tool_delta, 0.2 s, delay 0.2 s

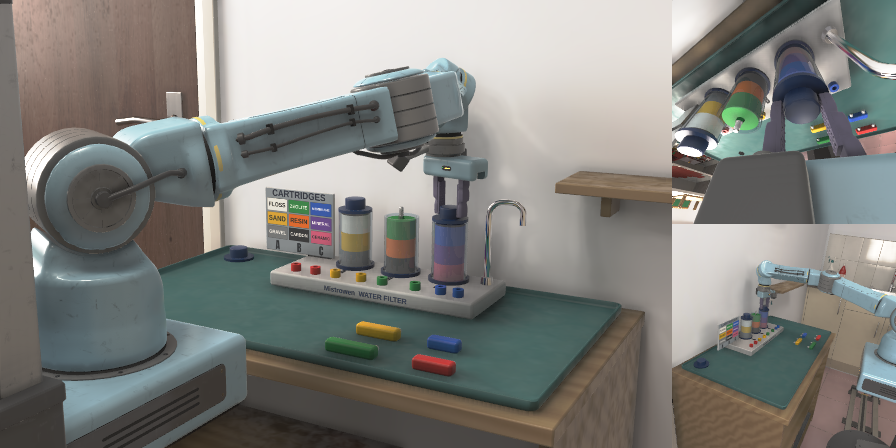R 176 287 1416, 1 100 1, 69 0 -73, 35. Base. Camera 445, 0 22 98, 100 0 0

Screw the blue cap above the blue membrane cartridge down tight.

R513506500500500599494 B500500500
